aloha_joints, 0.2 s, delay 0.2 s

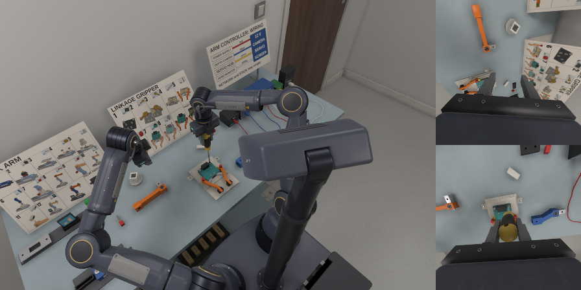R joints 15 32 42 85 140 -82 39, 496 -171 192, 2 0 -100, -9 -100 -1, 33. L joints 24 63 100 82 96 -96 134, 551 77 255, 34 -27 -90, 91 -16 39, 55. Torso joints 498. Base. Camera -112 228 1007, 52 -39 -76, -66 -75 -6
[0.419, 1.104, 1.748, 1.431, 1.682, -1.677, 2.346, 0.50, 0.260, 0.550, 0.740, 1.476, 2.449, -1.426, 0.677, 0.30, 0.498, 0.000, 0.000, 0.000]

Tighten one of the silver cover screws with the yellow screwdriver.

[0.419, 1.103, 1.748, 1.430, 1.682, -1.677, 2.345, 0.50, 0.231, 0.540, 0.692, 1.481, 2.465, -1.410, 0.892, 0.00, 0.498, 0.000, 0.000, 0.000]
